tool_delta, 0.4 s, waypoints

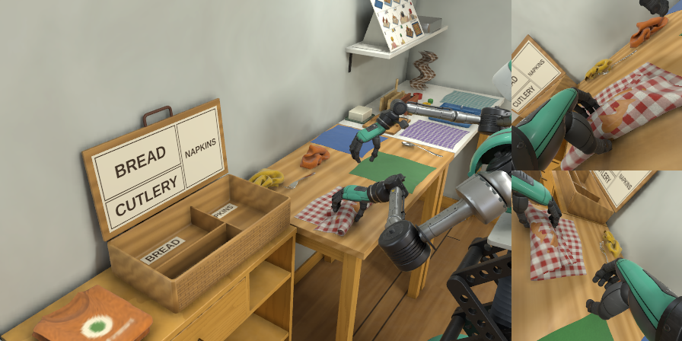R 402 802 1620, -3 100 0, -99 -3 -15, 35, tips 15 22 124, 21 72 125, 4 72 125, -13 72 121, -27 75 109. L 298 879 1385, -27 94 20, 75 33 -57, 59, tips 15 -1 124, 21 -76 126, 4 -74 125, -13 -70 122, -28 -70 109. Base. Camera 1712, 0 46 89, 100 0 0

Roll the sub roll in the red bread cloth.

R509498500496500508520t500488500i500512500m500512500r500512500l500510500 L500496501485500500485t500489501i501506499m500501500r500502499l500499500 B500500500
